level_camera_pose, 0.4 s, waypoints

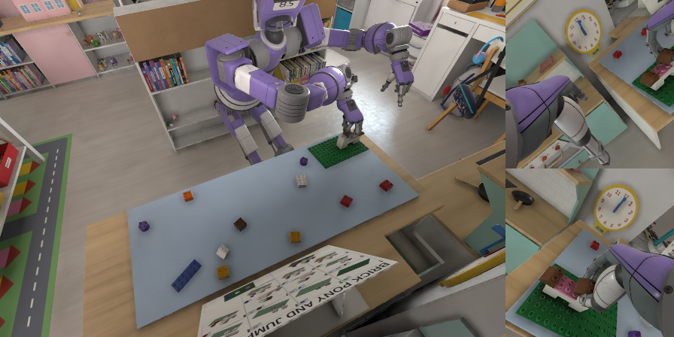R 354 653 720, 1 100 -1, 44 -1 -90, 26, tips 15 27 124, 24 67 125, 7 68 125, -10 42 56. L 551 592 856, 0 100 0, -26 0 97, 71, tips 15 12 123, 15 -104 124, 6 -44 74, -10 -41 66. Base. Camera 753, -4 77 64, 100 5 0
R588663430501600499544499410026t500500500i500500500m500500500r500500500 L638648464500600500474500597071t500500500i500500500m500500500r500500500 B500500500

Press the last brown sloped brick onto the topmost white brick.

R588664430501600499544499410012t503530488i498484495m499486494 L638648464500600500474500596071i500498500
